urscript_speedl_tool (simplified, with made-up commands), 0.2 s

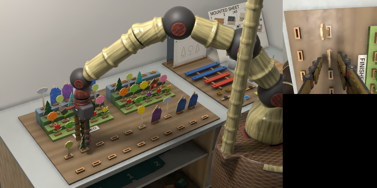R -187 1077 1315, 1 100 0, -58 1 82, 37. Base. Camera 1155, 2 55 84, 100 -4 0

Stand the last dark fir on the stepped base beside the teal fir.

speedl(in_tool([-0.001, 0.001, 0.042, 0.00, 0.01, 0.00]), a=5)
rq_move(184)
set_base([0.000, 0.000, 0.00])
